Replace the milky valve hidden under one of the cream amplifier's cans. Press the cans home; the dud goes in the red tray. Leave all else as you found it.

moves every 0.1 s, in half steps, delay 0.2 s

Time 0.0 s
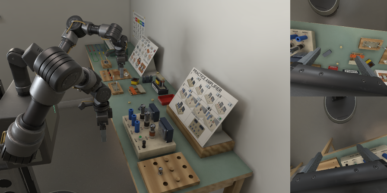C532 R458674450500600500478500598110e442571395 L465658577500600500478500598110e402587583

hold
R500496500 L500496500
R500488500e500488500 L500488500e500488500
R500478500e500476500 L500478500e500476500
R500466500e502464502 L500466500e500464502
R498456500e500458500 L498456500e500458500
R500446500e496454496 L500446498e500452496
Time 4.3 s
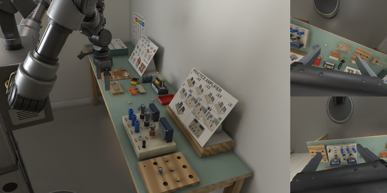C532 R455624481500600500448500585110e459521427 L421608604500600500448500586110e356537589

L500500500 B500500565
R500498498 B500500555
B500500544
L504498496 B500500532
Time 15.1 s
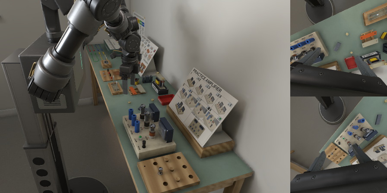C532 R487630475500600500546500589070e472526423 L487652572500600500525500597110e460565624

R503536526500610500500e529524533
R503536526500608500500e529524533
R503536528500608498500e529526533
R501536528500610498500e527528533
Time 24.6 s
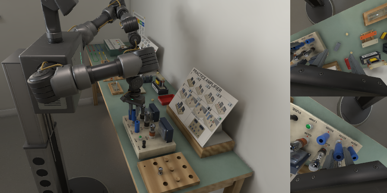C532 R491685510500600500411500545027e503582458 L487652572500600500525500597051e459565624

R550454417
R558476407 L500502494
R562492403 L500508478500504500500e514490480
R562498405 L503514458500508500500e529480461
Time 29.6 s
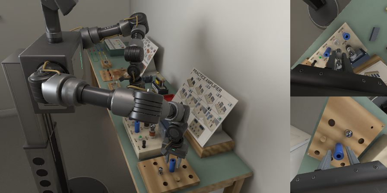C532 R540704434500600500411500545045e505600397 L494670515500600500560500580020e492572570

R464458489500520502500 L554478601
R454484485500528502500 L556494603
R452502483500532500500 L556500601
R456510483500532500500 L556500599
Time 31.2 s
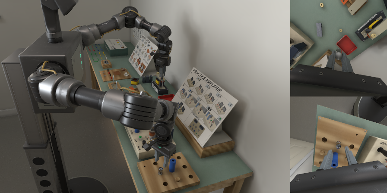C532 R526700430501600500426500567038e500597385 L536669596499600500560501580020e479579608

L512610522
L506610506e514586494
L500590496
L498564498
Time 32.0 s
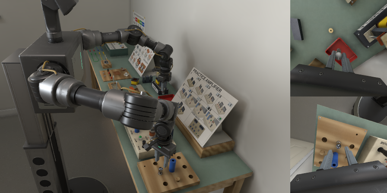C532 R526700430500600500426500567038e500597386 L539699602500600500560500580020e484603607

hold
R500506500500508500500 L502520500
R500514500500518500500 L502540498
R500522500500528500500 L502556498
R500528500500534500500 L502558498
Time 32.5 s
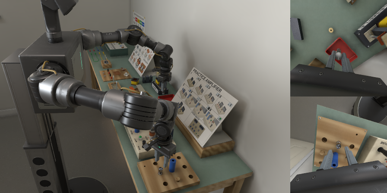C532 R526701430500600500428500570038e500598386 L539702601500600500560500580020e485605605

R500530500500538500500e504524504 L500548498
R500532500500536500500e502522506 L500530500
R500534500500524500500e504524508 L500514500
R498538500
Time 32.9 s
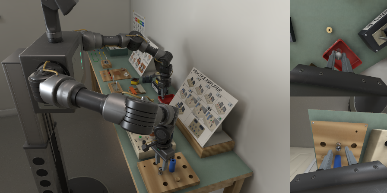C532 R526706430500600500447500585038e501603386 L540712601500600500560500580020e486612602

R500528498
hold
hold
R498498502500500500461
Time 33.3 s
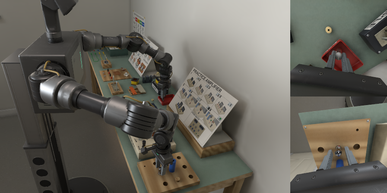C532 R526713430500600500454500589038e501607387 L540713601500600500560500580020e486613602

hold
R500500500
hold
hold
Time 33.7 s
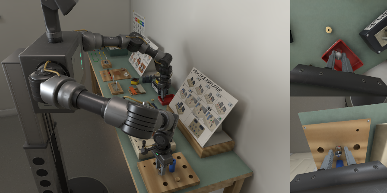C532 R526713430500600500454500589021e501607387 L540713601500600500560500580020e486613602

R500500500
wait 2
R500478500 L500500500500500500520
R500452500
R500424500
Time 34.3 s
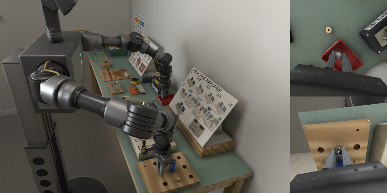C532 R526712430500600500454500589019e501606387 L540713601500600500560500580020e486613602

R498406504e492436486
R494396516e494428496
R487400530e498432508 L500494500
R477414550500496502500e504444522 L500474502
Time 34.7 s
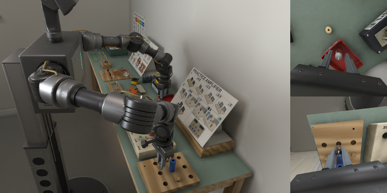C532 R526696430501600500454500589019e499594385 L540713601500600500560500580040e486613602

R469432569500490502500e511456538 L500448502
R462454585500486500500e519470554 L500416500
R460476593500486500500e525482569 L498396500
R456490599500486500500e528494581 L498384500
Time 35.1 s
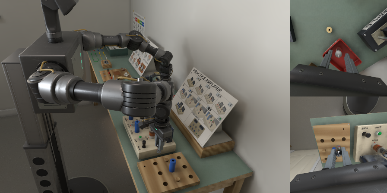C532 R521680441500600500450500586019e501585391 L540706601500600500560500580040e485606605

R456498601500488500500e526496587 L488384500500500502540
R458502599502488500500e522500588 L466394497500500502540e467424535
R458500601502488500500 L440408495500500500540e451428553
R456498601500488500500 L412434492500500500540
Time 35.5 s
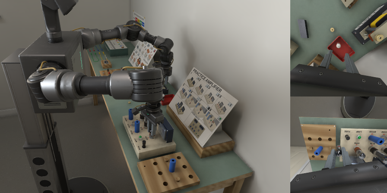C532 R512678461500600500442501582019e506584409 L538683601500600500560500580040e480590611

R454498599500488500500 L398458492498500502540
R456498601502486500500 L410476494498500502535
R458502599502486500500 L436486495e459484535
R460506597500486500500 L466496495
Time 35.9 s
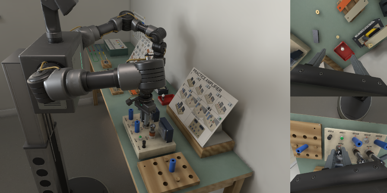C532 R503678482500600500435500576019e508584429 L521671599500600500560500580091e467583624

R460512595500486500500e488506604
R462528589502488500500
R466542577502492500500 L500500500
R479548548
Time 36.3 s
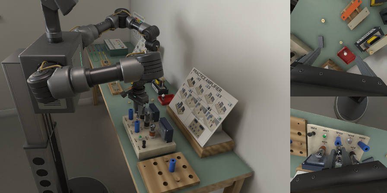C532 R494680501500600500428500569019e506587450 L515669599500600500560500580110e464581626

R492544520500498500500
R500530500
hold
hold
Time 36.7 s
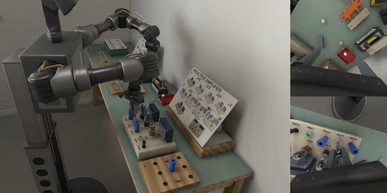C532 R491689510500600500426500567019e505594457 L515669599500600500560500580110e464581626

hold
hold
hold
R500508498500506500500
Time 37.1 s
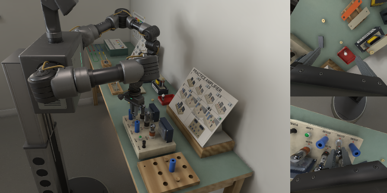C532 R491689510500600500426500567019e505594457 L515669599500600500560500580110e464581626

R500516498500512500500
R498524500500516500500
R498528500500516500500
R498530500500512500500
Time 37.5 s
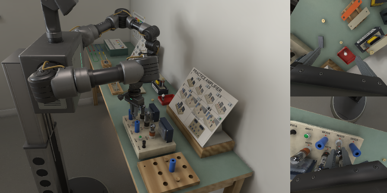C532 R491691510500600500430500571019e505597457 L515669599500600500560500580110e464581626

R500528500
R500522500
R500516500
R498510500
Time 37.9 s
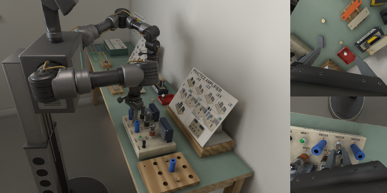C532 R491697510500600500435500576019e505601457 L515669599500600500560500580110e464581626

Re500498504
hold
hold
hold
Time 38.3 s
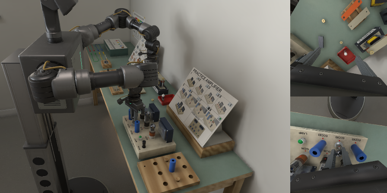C532 R491698510500600500435500576019e505601458 L515669599500600500560500580110e464581626

R498506500
R496506502
R496506500
R496506498
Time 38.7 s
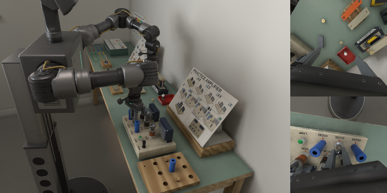C532 R491698510500600500435500576019e505601458 L515669599500600500560500580110e464581626

hold
R498506496
R502502496
hold
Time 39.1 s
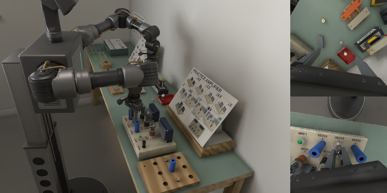C532 R490699510500600501435500576019e505602458 L515670599500600500560500580110e464581626

R504498498
R504500500
R502500502
hold
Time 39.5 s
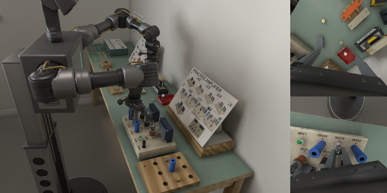C532 R491699510499600500434499576019e505602458 L515669599500600500560500580110e464581626

R500498502
R498498502
R498500500
R500500498
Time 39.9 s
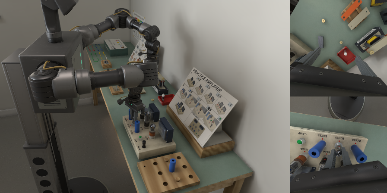C532 R490699510500600500435500576019e505602458 L515669599500600500560500580110e464581626

hold
hold
hold
R500506500
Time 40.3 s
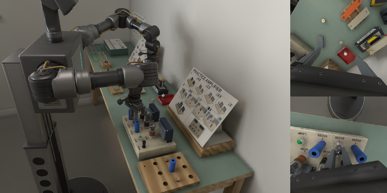C532 R490699510500600500435500576019e505602458 L515669599500600500560500580110e464581626

R500510500
R500514498
R500516498
R500522498
R500526498
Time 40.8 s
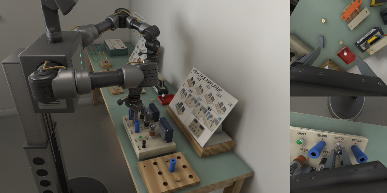C532 R490699510500600500435500576019e505602458 L515669599500600500560500580110e464581626

hold
hold
R500518498
R500512498
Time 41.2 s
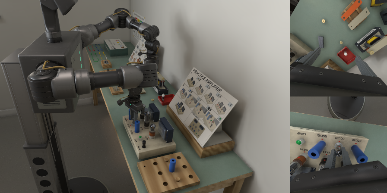C532 R490700510500600500435500576019e505603458 L515669599500600500560500580110e464581626

R500504498
R500498498
hold
hold
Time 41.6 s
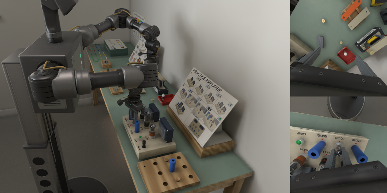C532 R491700510500600500435500576019e505603458 L515670599500600500560500580110e464581626

hold
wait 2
R500498498500500500527
hold
hold
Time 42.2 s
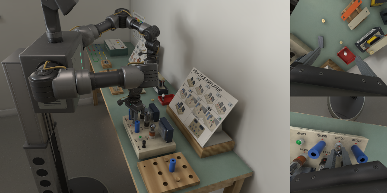C532 R491700510500600500435500576019e505603458 L515669599500600500560500580110e464581626

hold
hold
hold
R500488500500498500500
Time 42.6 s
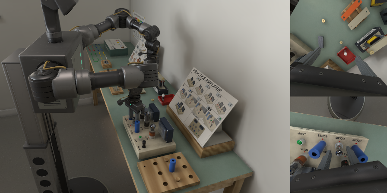C532 R491699510500600500435500576046e505602457 L515669599500600500560500580110e464581626

R498466500500494500500
R500438500500490500500
R502412498500488500500e496428494
R506398488500490500500e496414480
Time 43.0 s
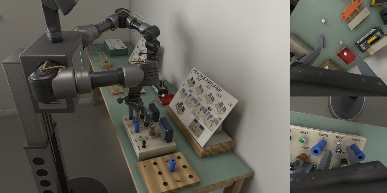C532 R491693510500600500432500573046e505598457 L515669599500600500560500580110e464581626

R515396474
R527412455
R543428435498504500500e499432428
R554452419498500500500e498438420
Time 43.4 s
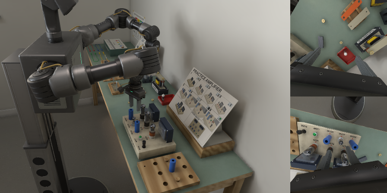C532 R493673505500600501429500570046e505582449 L515669599500600500560500580110e464581626

R556476413500494500500e498456416
R558490409500488502500
R560498407500486502500
R560500407500486500500
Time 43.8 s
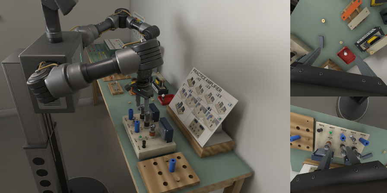C532 R505666488500600500426500568046e505572432 L515669599500600500560500580110e464581626

R560500407498486498500
R560498407498486498500
R560498407500486500500e487496430
R560500407500486500500e485496434
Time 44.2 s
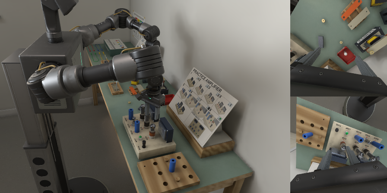C532 R517666469500600500420500560046e504573415 L515669599500600500560500580110e464581626

R560500407500486500500e487508438
R558508409498486500500
R558522411498486500500
R554542419500486498500
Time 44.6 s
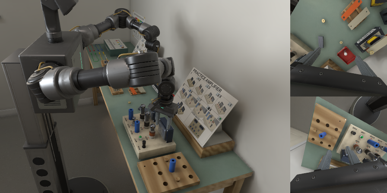C532 R530667451499600500414500552046e502574402 L515669599500600500560500580110e464581626

R543564433500490498500
R531584451
R519596470500498500500e512558498
R508592486
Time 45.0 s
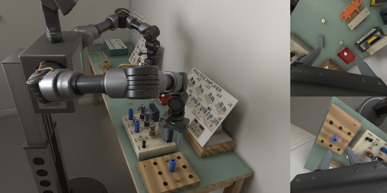C532 R539678437500600500411500545046e502582396 L515669599500600500560500580110e464581626

R502572496
R500542502
R498518500
R500504500500500498500
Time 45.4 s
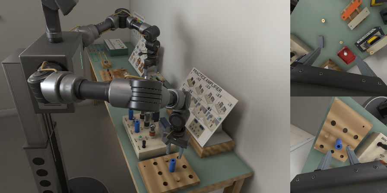C532 R540694435499600500411499545046e504592397 L515670599500600500560500580110e464581626

R500500500
hold
R500502500
R500514502
R500528502
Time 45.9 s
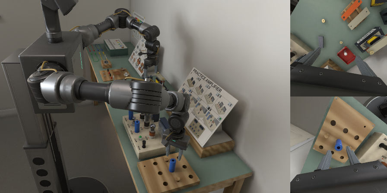C532 R540694435500600500411500545046e504592397 L515669599500600500560500580110e464581626

R500544500
R500550500
R500546500
R500534500
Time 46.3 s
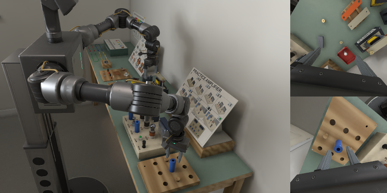C532 R540701435500600500411500545046e505598398 L515669599500600500560500580110e464581626

R498518498
R498506500
hold
R500500500500500500460
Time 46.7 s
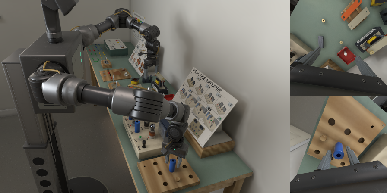C532 R540707435500600500411500545046e505601399 L515669599500600500560500580110e464581626

R500500500500500500460
R500500500500500500460
R500498500500500500465
hold
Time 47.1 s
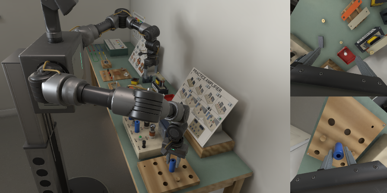C532 R540707435500600500411500545028e506601399 L515669599500600500560500580110e464581626

hold
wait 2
R500478500e500476498
R498452500
R498422502
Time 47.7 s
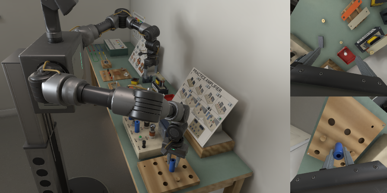C532 R540707435500600500411500545027e505600399 L515669599500600500560500580110e464581626

R496404504
R494392512
R486396524
R471410545e492438514
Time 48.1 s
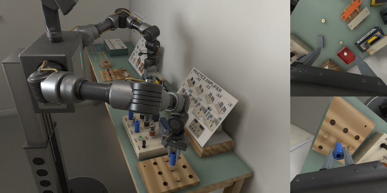C532 R540690436501600500411501545027e503588396 L515669599500600500560500580110e464581626

R459428565e497446530
R448454579
R444476587
R440492591
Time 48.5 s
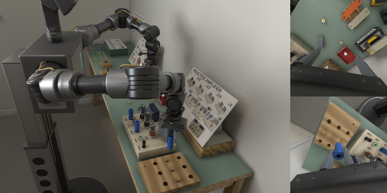C532 R533673446501600500411501545027e503577400 L515669599500600500560500580110e464581626

R442498591
R442500591e513496570
R440500593e510496576
R438500593e508498578
